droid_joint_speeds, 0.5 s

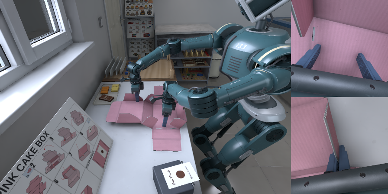R joints 83 12 -101 50 -87 78 -139, 590 -109 51, -2 -1 -100, -4 -100 1, 2. L joints 81 22 -106 99 -110 71 -101, 436 46 16, 13 -1 -99, -7 -100 0, 85. Torso joints 343. Base. Camera 511 782 641, 3 -84 -54, -100 -1 -4

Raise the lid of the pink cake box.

[0.13, 0.26, -0.09, 0.66, 0.01, -0.05, 0.40, 1.00, 0.00, 0.00, 0.00, 0.00, 0.01, 0.00, 0.00, 0.23, -0.003, 0.000, 0.000, 0.000]
